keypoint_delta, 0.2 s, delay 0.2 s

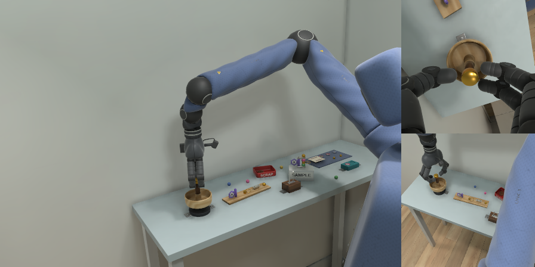R -57 540 1107, -1 100 0, 1 0 -100, 34, tips 0 -29 159, 15 28 160, -15 27 160. Camera 1505, -3 30 95, 100 8 0

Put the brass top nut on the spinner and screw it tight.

R498500499461500484538501518t500500500i500500500m500501500
